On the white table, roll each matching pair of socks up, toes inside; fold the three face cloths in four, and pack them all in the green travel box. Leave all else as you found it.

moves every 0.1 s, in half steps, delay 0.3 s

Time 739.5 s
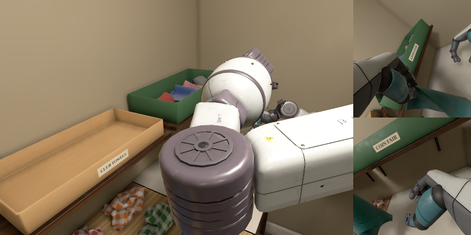C524 R568631490434553447435495576043t521527653i530590655m506590654e709650439 L532581448464592518510523403001t522451652i530430654m505431653e509549307

L500494498502528500500
L498496496500526500500
L498494496500526498500
L498494496500528498500
L498494496502528500500
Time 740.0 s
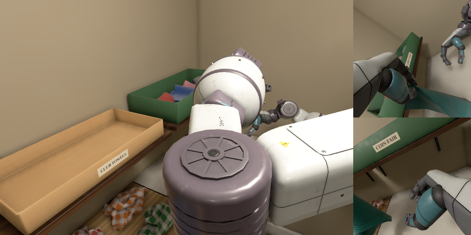C524 R568631490434553447435494576043t521527653i530590655m506590654e709650439 L532579448469591527487524404000t523451652i530430654m505431653e511546299

L498494498502528500500
L500494498500528500500
L498494498500528498500e501486494
L498494498500530498500
L496494498500530498500i500508497
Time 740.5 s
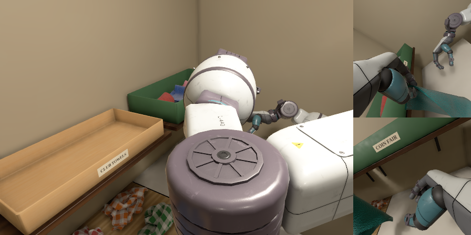C524 R568631490434553447435494576043t521527653i530590655m506590654e709650439 L532578448476591534464525410000t523451652i530430654m505431653e512544295

L498496498500530500500
L498496498498530500500
L498494498498530500500
L498494500500530498500
L498496500500530498500
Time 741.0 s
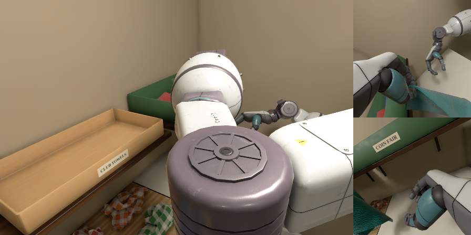C524 R568631490434553447435494576043t521527653i530590655m506590654e709650439 L532576447486591540443525422000t523451652i530430654m505431653e512544296

L496496500500530498500
L496492498500528500500
L498496498498524500500e495504522
L500498500498518500500
hold
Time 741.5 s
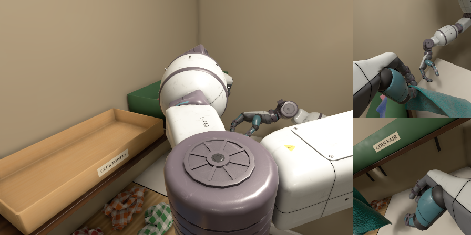C524 R568631490434553447435494576043t521527653i530590655m506590654e709650439 L532575447497591542425526439000t523451652i530430654m505431653e511548301

R502502500 L500502500
L500500500500500500500
hold
hold
hold
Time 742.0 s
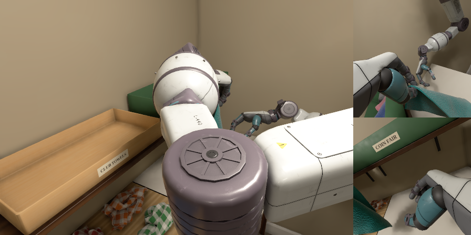C524 R568631490434553447435494576043t521527653i530590655m506590654e709650439 L532575447502591542419526447000t523451652i530430654m505431653e510548303

hold
hold
hold
hold
hold
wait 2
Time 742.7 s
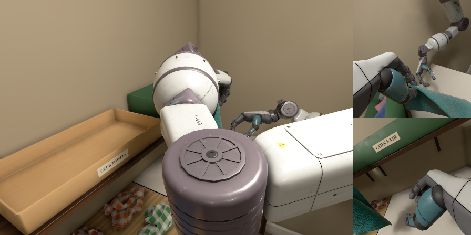C524 R568631490434553447435494576043t521527653i530590655m506590654e709650439 L532574447502591542419526447000t523451652i530430654m505431653e510548303

hold
hold
R490498499500494500500i500499500m500499500
R480498500498488502500t500502500i500498500
R464496498498480504500t500500501i500499500
R456498497496474504500t500502500i500498500
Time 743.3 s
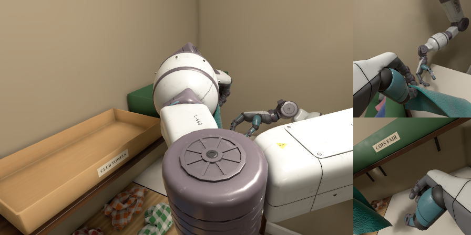C524 R568631490434553446434494575043t521527653i530590655m506590654e709650440 L532574447502591542419526447000t523451652i530430654m505431653e510548303

R450496494496472504500t501506499i500496499m500498499
R449496492494472503500t500501500i500499500m500500501
R451498488496474502500i500501500m500499500
R452496484496474502500i500502501
R452498480496476502500m500499500
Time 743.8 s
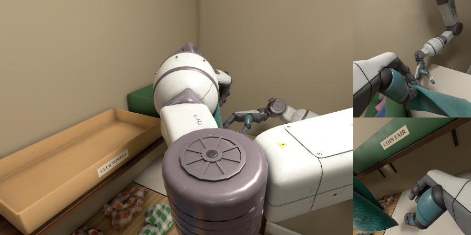C524 R558630488446549431420495560036t522531653i530586654m506588654e699648454 L532574447502591542419526447000t523451652i530430654m505431653e510548303

R450498478494476501500t500501500i500499500m500499500
R450500476494476501500t500501500
R451500474494478501500m500499500
R451502472494480501500t500503500i500498500
R451502468494480499500t500501500m500499500e435488508
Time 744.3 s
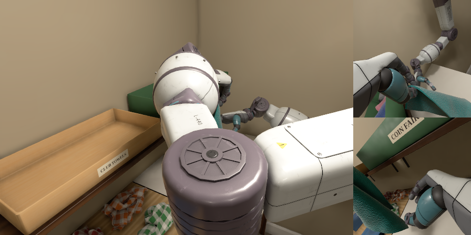C524 R546630483462545419409496541038t521529653i530587655m506588654e685644463 L532574447502591542419526447000t523451652i530430654m505431653e510548303

R450504466496480500500t500502500e433488506
R448504462496480500500t500505499i500496499m500498500e433486504
R449508458496480498500t500499500i500499500m500501500
R449504458494482497500t500503500i500497500m500499500e444480514 L500498500
R458506463496486498500t500498500i500501500m500499500e458482515
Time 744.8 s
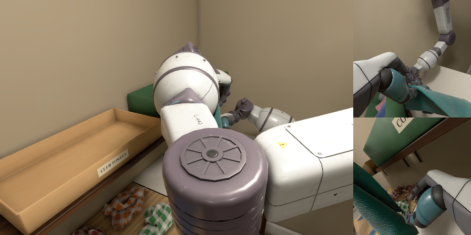C524 R534631474477541411403498524033t522532653i530585655m506586654e669641466 L532575447502591542419526447000t523451652i530430654m505431653e510548303

R469506472498490500500t500502500i500499500
R484502484t500499500i500501500m500498500
Rm500499500
hold
hold
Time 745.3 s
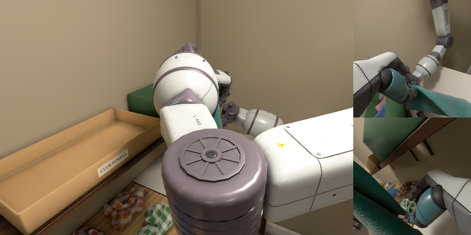C524 R525632466488538408401499513031t522533653i530583654m506585654e658638468 L532574447502591542419526447000t523451652i530430654m505431653e510548303

hold
hold
hold
hold
hold
hold
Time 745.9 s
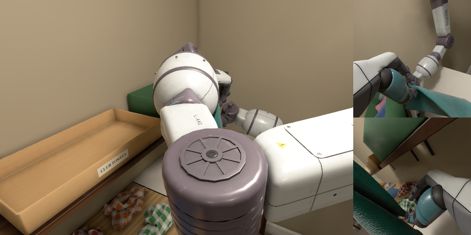C524 R525632466488538408401499513031t522532653i530584654m506584654e658638468 L532574447502591542419526447000t523451652i530430654m505431653e510548303

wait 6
R499502494e504498504
R498502484e509496511
R495504473498500500500e514496514
R496506465e512502503
R495510461
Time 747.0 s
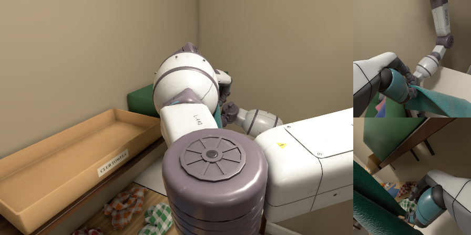C524 R525632465488538408401499513031t522532653i530584654m506584654e659637468 L532574447502591542419526447000t523451652i530430654m505431653e510548303

R495508459
R495508459500500498500
R495506461
R496506469
R497504477
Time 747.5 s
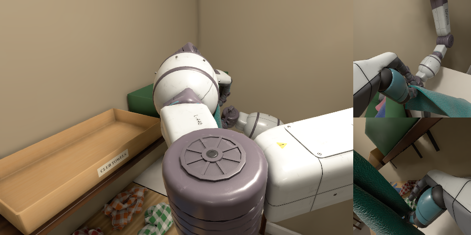C524 R524634456488538408401500513031t522532653i530584654m506584654e661639467 L532574447502591542419526447000t523451652i530430654m505431653e510548303

R499502488
hold
R500500500
hold
hold
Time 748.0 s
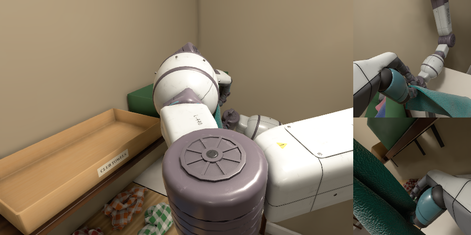C524 R523635451488538408401501513031t522532653i530584654m506584654e661640464 L532574447502591542419526447000t523451652i530430654m505431653e510548303

hold
hold
hold
hold
hold
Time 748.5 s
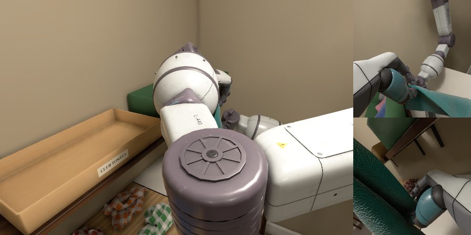C524 R523635451488538408401501513031t522532653i530584654m506584654e661640464 L532574447502591542419526447000t523451652i530430654m505431653e510548303

hold
hold
hold
hold
hold
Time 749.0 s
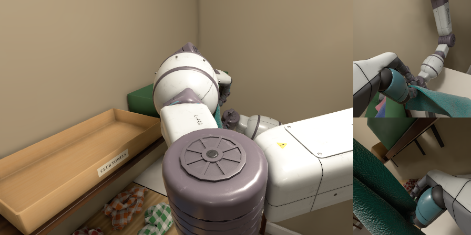C524 R523635451488538408401501513031t522532653i530584654m506584654e661640464 L532574447502591542419526447000t523451652i530430654m505431653e510548303

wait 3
Rt500503500i500498500m500499500
Rt500501500i500499500
Rt500501500
Rt500505499i500496499m500498500
Rt500499500i499500500m500501500
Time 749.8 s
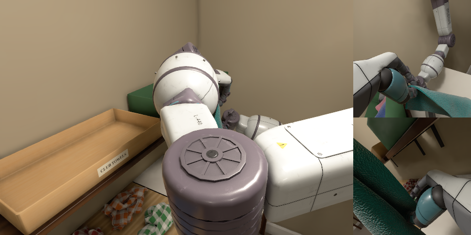C524 R523635451488538408401501513029t522534653i530583654m506584654e661640464 L532574447502591542419526447000t523451652i530430654m505431653e510548303

Rt500503500i500498500m500499500
R502500500t499499501i500501501m500499501
Rt500499500i500501500m500500501
Rt500504499i500497499m500498499
Rt500502500i500498500m500497499
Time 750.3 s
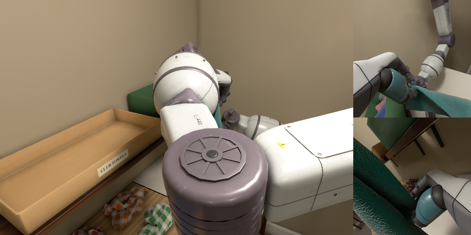C524 R523635451488538408401501513026t522536653i530581654m506583654e661640464 L532574447502591542419526447000t523451652i530430654m505431653e510548303

Rt500502500m500498499
Rt500505499i500497500m500498500
Rt501510497i500494498m500496499
Rt500501500i500497500m500498500
Rt500496501i500501500m500501500
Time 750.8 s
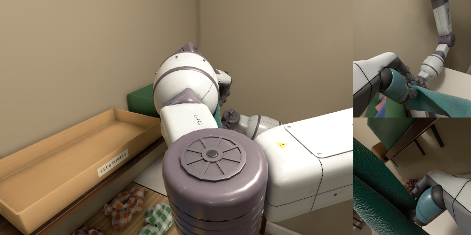C524 R523635451488538408401501513021t522538653i530579655m506580654e661640464 L532574447502591542419526447000t523451652i530430654m505431653e510548303

Rt500498501i500500501m500501500
Rt499499501i500500501m500498501
Rt500501500i500499500m500499500
Rt500505499i500496499m500498500
Rt500501500i500498500m500499500
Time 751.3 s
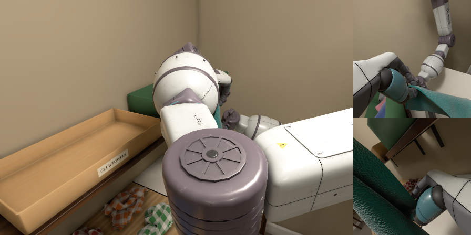C524 R523635451488538408401501513017t522540652i530576654m506578654e661640464 L532574447502591542419526447000t523451652i530430654m505431653e510548303

R502500500t500498500i500501500m500501500
Rt500501500i500499500m500499500
Rt500499501i500499500m500499500
Rt500499500i500501500m500501500
Rt500503500i500498500m500499500
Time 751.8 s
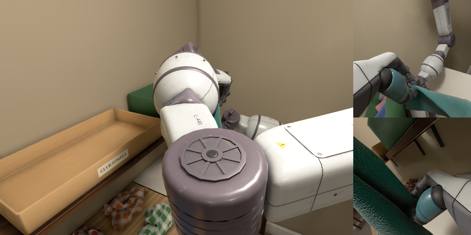C524 R524635451488538408401501513015t522541652i530575654m506577654e662640464 L532574447502591542419526447000t523451652i530430654m505431653e510548303

Rt500501500i500500501
Rt500500501i500501500m500501500
Rt500504499i500497499m500498500
Rt500500501i500499500m500499501
Rt500503500i500497500m500496500
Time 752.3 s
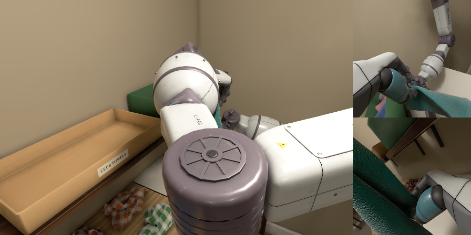C524 R524635451488538408401501513012t522542653i530574655m506576654e662640464 L532574447502591542419526447000t523451652i530430654m505431653e510548303

R500500498m500495500
Rt500503499i500498499m500498499
Rt500501500i500499500m500499500
Rt500502500i500498500m500497500
Rt499503501i500497501
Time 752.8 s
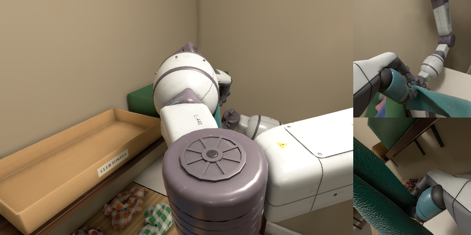C524 R524635450488538408401501513006t522545653i530571654m506572654e662640464 L532574447502591542419526447000t523451652i530430654m505431653e510548303

R502500500t500504500i500496500m500495500
Rt500505500i500495500m500495500
Rt500506499i500493499m500495500
Rt500507499m500495500
Rt500502499i500497499m500495500
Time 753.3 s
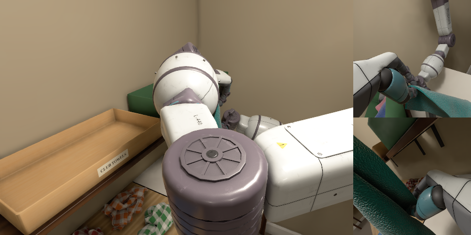C524 R524635450488538408401501513000t522547654i530569655m506567654e662640464 L532574447502591542419526447000t523451652i530430654m505431653e510548303

Rt500507498i500495498m500499499
Rt501512496i499491497m500498498
Rt501517495i499488496m500497498
Rt501517495
hold
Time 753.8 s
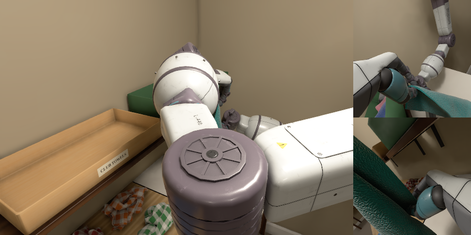C524 R524635450488538408401501513000t522547654i530568656m506564654e662640464 L532574447502591542419526447000t523451652i530430654m505431653e510548303

hold
hold
hold
hold
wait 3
R503498510 L498502498
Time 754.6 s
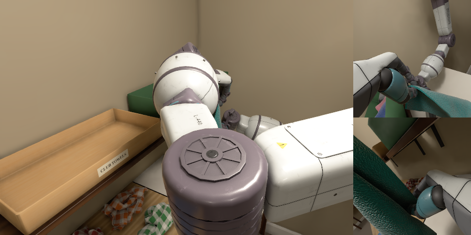C524 R524635450488538408401501513000t522548654i530567656m505563654e662640464 L532574447502591542419526447000t523451652i530430654m505431653e510548303

R505494523504504502500 L496506498500500498500
R508488537508506503500 L494510497500500496500
R511484544510508503500 L492514497501500494500
R514482548512510503500 L491516495503500494500
R521482545514510502500 L491516493503498494500
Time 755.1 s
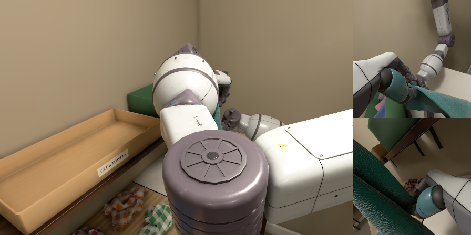C524 R525634454486540409401499515000t522548654i530567656m505563654e663640466 L532575446503591542419527447000t523450652i530430654m505431653e510549303

R526482539514510500500 L491516493503498494500
R528480536516512500500 L491518493501498492500
R532484534518512500500 L491522495501496492500
R534484534518512498500 L489524495503496492500
R534482534518514498500 L489524493503496492500
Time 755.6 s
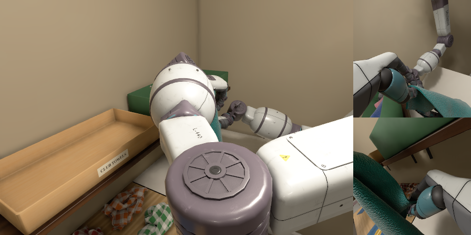C524 R529629465478550416403496523000t522548654i530567656m505563654e670638472 L530579445507590543421532447000t522450652i530430654m505431653e511553300

R532482534521514496500 L489526493503496492500
R531480530523514497500 L491526493501496492500e506510487
R529478528523514497500 L491526493501496494500e506508487
R529482526521514496500 L491528493501496494500e506510487
R525480523521512496500 L491530493503496494500
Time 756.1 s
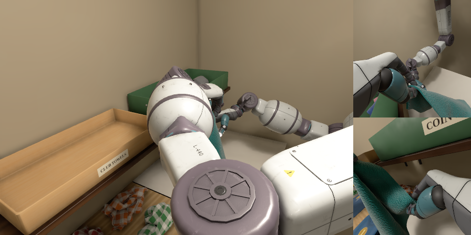C524 R537625474470564429406493534000t522548654i530567656m505563654e681637477 L527586444512588546426538445000t522450652i530430654m505431653e513557297

R524478521520512498500 L491526495503496494500
R520474518520510498500 L493524495501496494500
R518476516521510496500 L495526495501498494500
R518474516521510496500 L495526495501498494500
R516474514521510496500 L493526495502498496500
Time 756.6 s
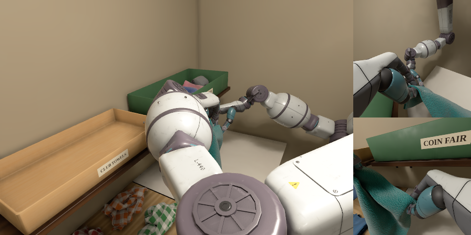C524 R544621480464576446410488542000t522548654i530567656m505563654e688635481 L525592442515587547430543443000t522450652i530430654m505431653e515560295

R516472514521510496500 L493524495502498496500
R515468512523510497500 L495526493500498496500
R515468512523510497500 L495528493500498496500
R513468510523510495500 L495526495500498496500e505506495
R513466510521510494500 L495526495500498496500
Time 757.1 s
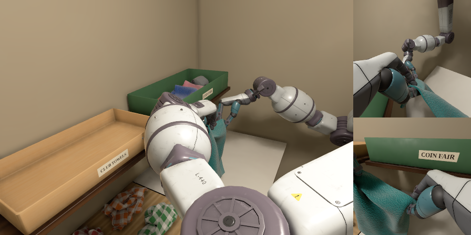C524 R548614485463585464414482548000t522548654i530567656m505563654e689632485 L523599441518586548433546442000t522450652i530430654m505431653e516564293

R509464507523510495500e482490512 L494524497500498496500
R509468505521508494500 L496528496500498496500
R506472503519506496500 L498522498
R504478502514504498500 L498516498
R502490500
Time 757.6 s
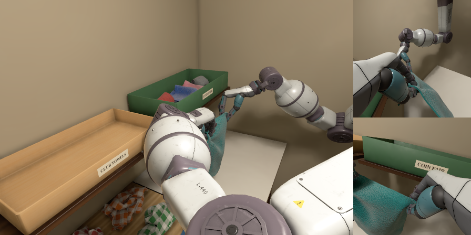C524 R551606488464592484417476551000t522548654i530567656m505563654e686629488 L522605440520585549435549441000t522450652i530430654m505431653e517567292

R502496500502502498500
hold
L500500500500500498500
hold
hold
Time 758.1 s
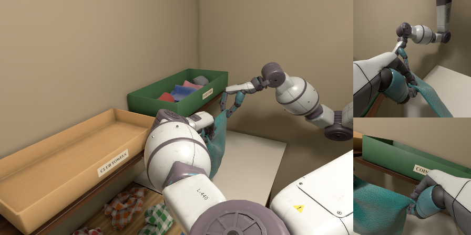C524 R552603488465593491418474551000t522548654i530567656m505563654e684628490 L522607440520585549436549441000t522450652i530430654m505431653e518568292

hold
hold
hold
hold
hold
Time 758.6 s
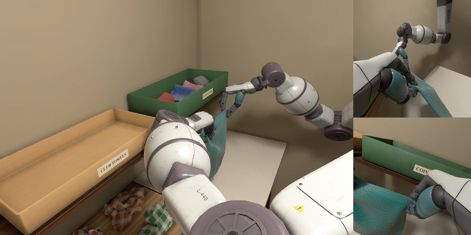C524 R552603488465593491418475551000t522548654i530567656m505563654e684628490 L522607440521584549436550442000t522450652i530430654m505431653e518568292

hold
hold
hold
hold
hold
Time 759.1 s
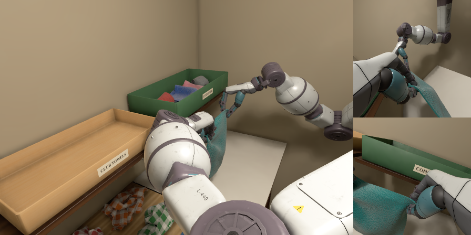C524 R552603488465593491418475551000t522548654i530567656m505563654e684628490 L522608440521584549436550442000t522450652i530430654m505431653e518568292

hold
hold
hold
hold
hold
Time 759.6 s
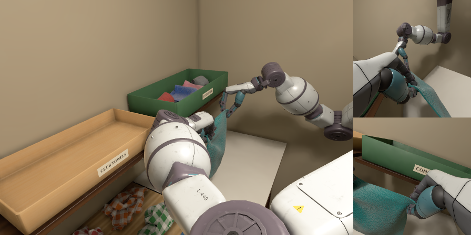C524 R552603488465593491418475551000t522548654i530567656m505563654e684628490 L522608440521584549436550442000t522450652i530430654m505431653e518568292

hold
hold
hold
hold
hold
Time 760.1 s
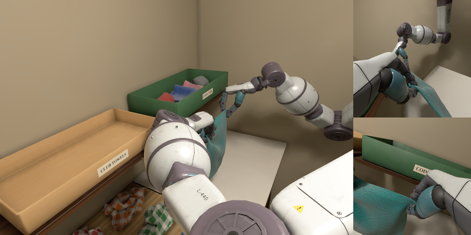C524 R552603488465593491418475551000t522548654i530567656m505563654e684628490 L522608440521584549436550442000t522450652i530430654m505431653e518568292

hold
hold
hold
hold
hold
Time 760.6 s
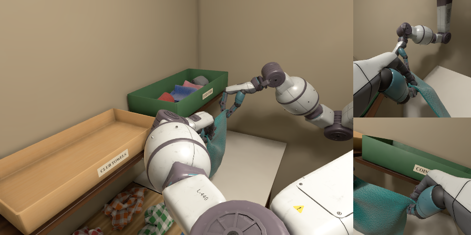C524 R552603488465593491418475551000t522548654i530567656m505563654e684628490 L522608440521584549436550442000t522450652i530430654m505431653e518568292

hold
hold
hold
hold
hold
hold
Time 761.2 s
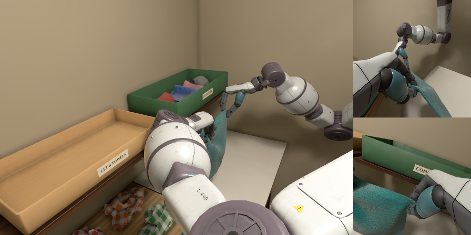C524 R552603488465593491418475551000t522548654i530567656m505563654e684628490 L522608440521584549436550442000t522450652i530430654m505431653e518568292

hold
R498508500 L500510500500496500500
R496520498 L500520500502492502500
R496534498502502500500 L502534502502490502500
R496542496 L502540502502488502500
R496546496 L502548502502488502500e507512489
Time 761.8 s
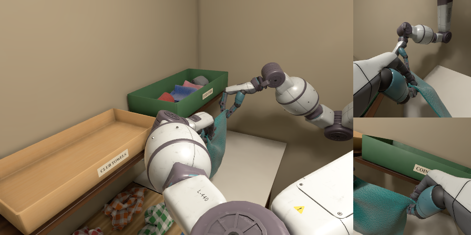C524 R551605488465593491418475551000t522548654i530567656m505563654e685628489 L522610440519584550437550440000t522450652i530430654m505431653e518569291

R496548498500502500500 L502550502502490500500e507512491
R498548498 L502548502500492500500
R500548498500504500500 L500550500498492500500
R502550500 L502552498498494500500
R502550498498502500500 L502550498500496498500
